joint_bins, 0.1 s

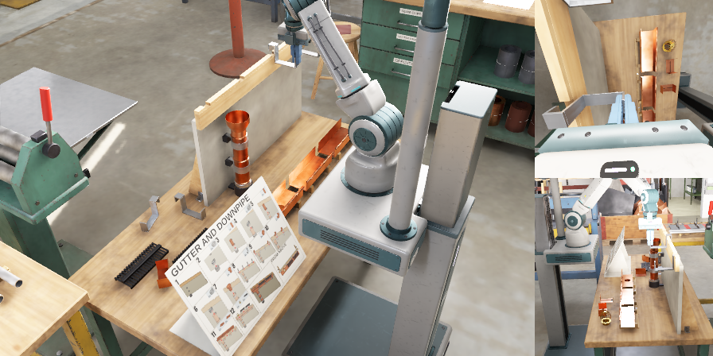R joints 7 38 -46 91 27 61 31, 489 -347 390, 0 -7 -100, -100 0 0, 3. Torso joints 600. Base. Camera -311 1072 1211, 43 -64 -64, -85 -53 -4

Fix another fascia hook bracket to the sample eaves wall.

129 129 129 127 129 129 128 0 128 128 128 128
